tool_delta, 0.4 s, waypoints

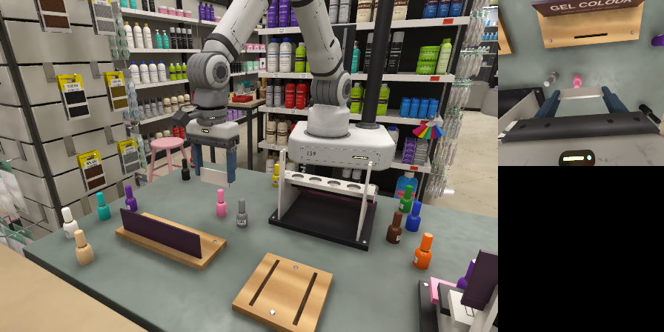R -83 254 581, 0 100 0, -88 0 47, 79. Base. Camera 366, -1 38 93, 100 1 0

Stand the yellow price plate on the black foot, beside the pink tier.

R373418493500499500491 B500500500
